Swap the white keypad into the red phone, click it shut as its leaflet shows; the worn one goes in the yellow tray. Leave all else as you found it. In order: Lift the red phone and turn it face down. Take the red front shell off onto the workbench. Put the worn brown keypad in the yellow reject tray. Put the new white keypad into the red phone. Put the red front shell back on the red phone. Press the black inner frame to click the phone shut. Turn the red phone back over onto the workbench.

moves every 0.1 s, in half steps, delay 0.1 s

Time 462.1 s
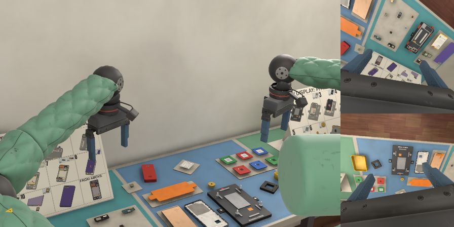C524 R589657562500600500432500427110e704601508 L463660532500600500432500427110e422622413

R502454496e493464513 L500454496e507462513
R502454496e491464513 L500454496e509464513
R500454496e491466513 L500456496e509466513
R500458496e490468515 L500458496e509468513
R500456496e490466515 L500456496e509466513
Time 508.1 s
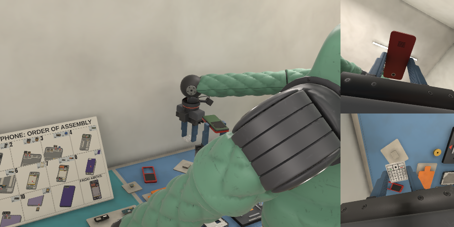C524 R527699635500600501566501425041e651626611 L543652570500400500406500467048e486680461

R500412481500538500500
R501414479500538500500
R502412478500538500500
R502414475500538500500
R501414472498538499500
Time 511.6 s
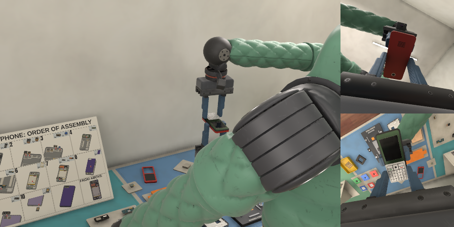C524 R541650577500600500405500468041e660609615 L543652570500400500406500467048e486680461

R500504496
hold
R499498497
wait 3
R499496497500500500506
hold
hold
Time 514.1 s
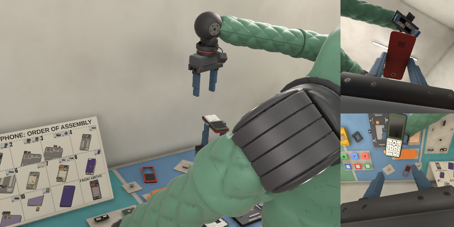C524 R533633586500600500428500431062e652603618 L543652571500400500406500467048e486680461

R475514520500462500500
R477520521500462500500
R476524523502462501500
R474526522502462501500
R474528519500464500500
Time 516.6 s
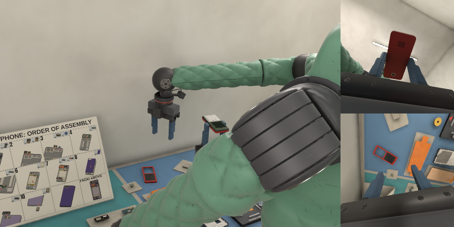C524 R501690614500600500584500446062e627619615 L543652570500400500406500467048e486680461

R480552513502464501500
R478552512502464501500
R479554510502462501500e460518491
R482556510500462500500
R481554511500462500500
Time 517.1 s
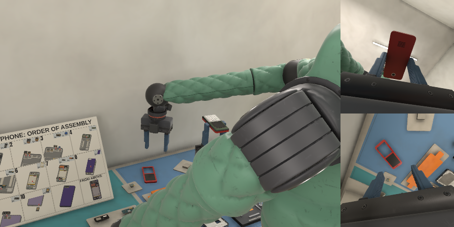C524 R495706618500600500598500479062e620624613 L543652570500400500406500467048e486680461

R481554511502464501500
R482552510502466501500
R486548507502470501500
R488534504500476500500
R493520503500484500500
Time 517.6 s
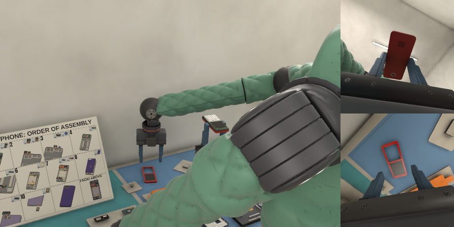C524 R490721621500600500599500511062e612629610 L543652571500400500406500467048e486680461

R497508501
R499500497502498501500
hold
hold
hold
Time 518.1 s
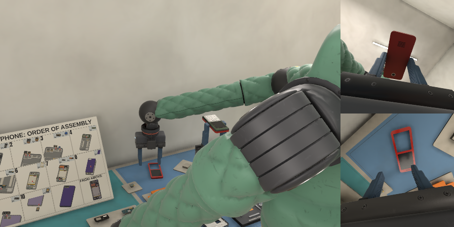C524 R490723622500600500599500517062e611630609 L543652570500400500406500467048e486680461

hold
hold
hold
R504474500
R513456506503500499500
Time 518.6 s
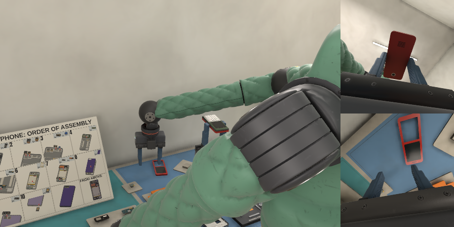C524 R490723622500600500599500517062e611630609 L543652571500400500406500467048e486680461

R529460521506500502500e520480510
R544480538509500501500e530482509
R540508545508498503500
R527532543504498500500
R513536532503500499500
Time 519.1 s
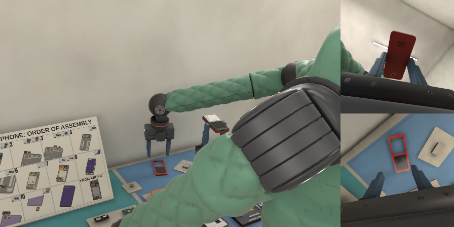C524 R498719631498600506598500517062e619625612 L544652570500400500406500467048e486680461

R504524519
R502510508
R502498501
hold
hold
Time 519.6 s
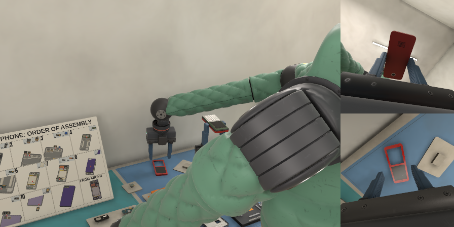C524 R499724635499600507599500517062e619628612 L543652570500400500406500467048e486680461

hold
hold
R499520497
R499540497
R500540496
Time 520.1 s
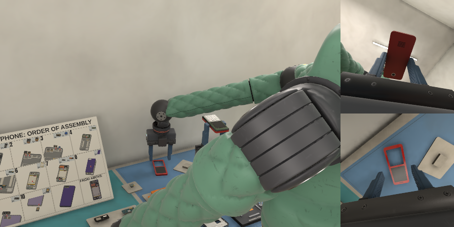C524 R500727635499600507599500517062e618628611 L543652570500400500406500467048e486680461

R499530497
R501522498
R501514498
R502506497
R500500496
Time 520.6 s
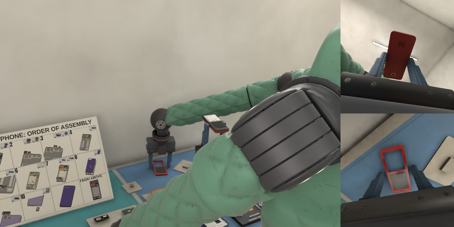C524 R499735636499600507599500517062e616633609 L543652570500400500406500467048e486680461

hold
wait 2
R499496497500500500460
R499496497500500500460
R499496497500500500460
R500496496502500501460
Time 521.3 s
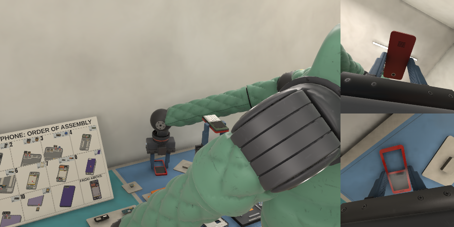C524 R499735635499600507599500517047e616633609 L543652570500400500406500467048e486680461

R502496497502500501490
R501496498500500500490
R501496498500500500490
R499496497
hold
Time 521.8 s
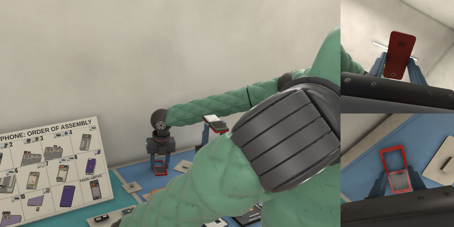C524 R499735635498600507599500517047e616633609 L543652571500400500406500467048e486680461

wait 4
R502474497
R502450494e495480508
R505430489
R511418483500498500500
R513408475
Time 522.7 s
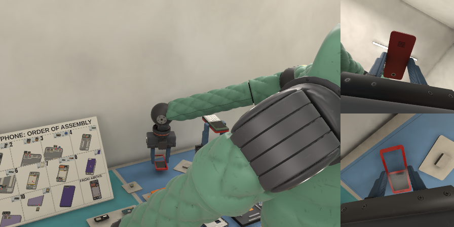C524 R500727635498600507599500517047e619628611 L543652571500400500406500467048e486680461

R515398474498498499500
R518396469
R519394467501496498500e519458515
R520394465
R519394463498496499500
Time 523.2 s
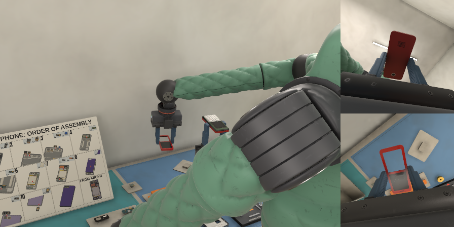C524 R504700627498600508598500520047e629617616 L543652570500400500406500467048e486680461

R523398460
R525396457498498499500
R528402456498496499500e519464507
R528402453
R530404450500496500500
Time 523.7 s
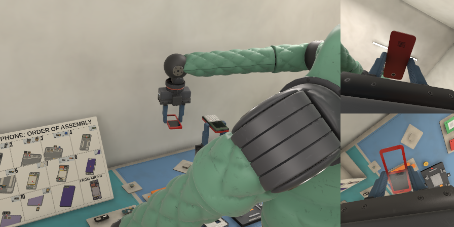C524 R511673617498600507597501523047e638606618 L543652571500400500406500467048e486680461

R533406445
R537408443498496499500
R539414439499496497500
R542420434499496497500e519470503
R543428430498496499500
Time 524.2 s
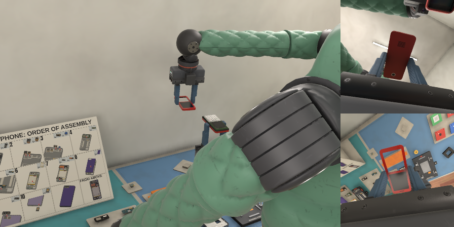C524 R520651604497600507597501526047e646597619 L543652570500400500406500467048e486680461

R549434424498496499500
R555444419498494499500
R558460414500494500500
R560478415500496500500
R550506425498496499500e522502495
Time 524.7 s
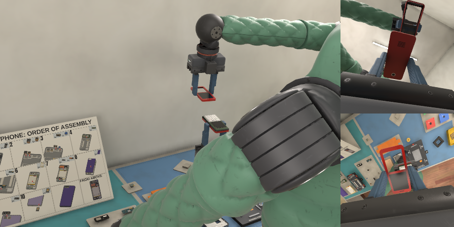C524 R535633583497600508595501531047e654591619 L543652570500400500406500467048e486680461

R540532442
R521552468498498499500
R506562487
R499556494
R500540496
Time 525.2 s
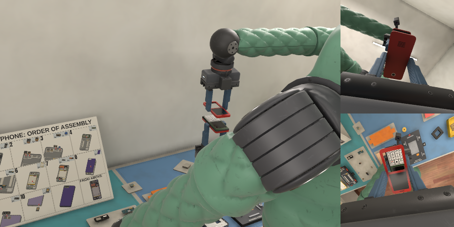C524 R543643571497600506594500533047e658595618 L543652570500400500406500467048e486680461

R500518496
R500502496
hold
hold
hold
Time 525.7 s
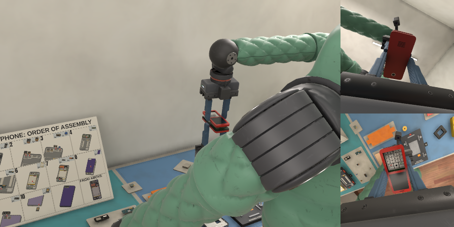C524 R543649571497600507594500533047e659597617 L543652570500400500406500467048e486680461

R499502497
R500506500
R501508498
R500506496
R500502496
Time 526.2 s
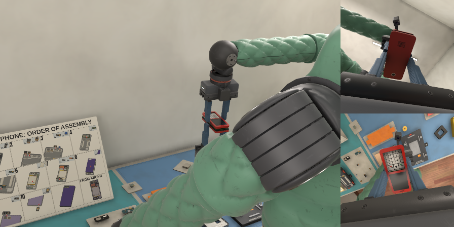C524 R543650571497600506594500533047e659598617 L543652571500400500406500467048e486680461

hold
hold
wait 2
R499502497
R499506497
R499508497
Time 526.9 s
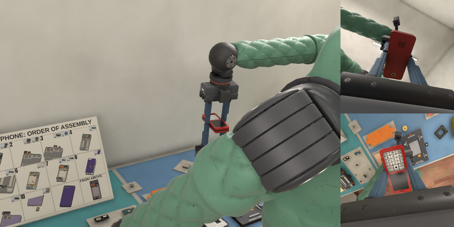C524 R543652571497600506594500533047e659599617 L543653571500400500406500467048e486680461

R500512496
R500516496
R500520496
R499520497
R499520497
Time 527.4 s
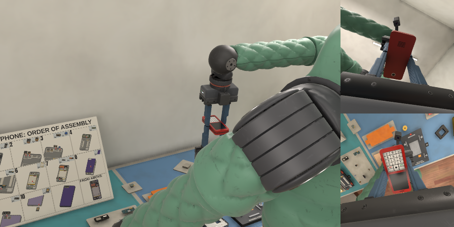C524 R543653571497600507594500533047e659600617 L543654570500400500406500467048e487680461

hold
hold
R499510497
R499504497
R499498497
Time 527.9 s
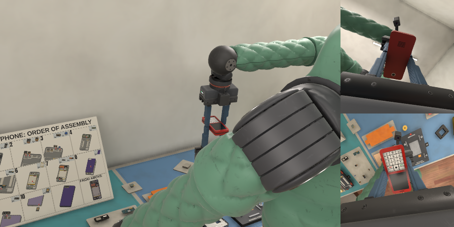C524 R543654571498600506594500533047e659600617 L543655571500400500406500467048e487680461

R499492497
R499490497
R499490497
R499490497e502492501
R499490497
